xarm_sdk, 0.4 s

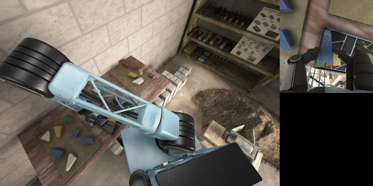R 408 415 88, 2 -1 -100, 77 -64 2, 37, tips 0 -32 176, 30 102 174, 0 28 178, -30 96 176. Base. Camera 5 182 1024, 49 -17 -85, -32 -95 0
arm.set_servo_cartesian([407.6, 415.1, 88.4, 178.6, -0.1, 50.4])
arm.set_gripper_position(204)
arm.move_thumb(0.0, -31.6, 175.6)
arm.move_index(30.3, 101.8, 174.1)
arm.move_middle(0.0, 28.3, 178.1)
arm.move_ring(-30.3, 95.7, 175.7)
base.move(0.0, 0.0, 0.0)

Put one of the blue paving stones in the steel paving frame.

arm.set_servo_cartesian([407.5, 412.4, 87.2, 178.6, -0.2, 49.5])
arm.set_gripper_position(123)
arm.move_thumb(0.0, -15.4, 170.8)
arm.move_index(30.3, 107.8, 169.9)
arm.move_middle(0.0, 4.0, 170.0)
arm.move_ring(-30.3, 95.3, 175.9)
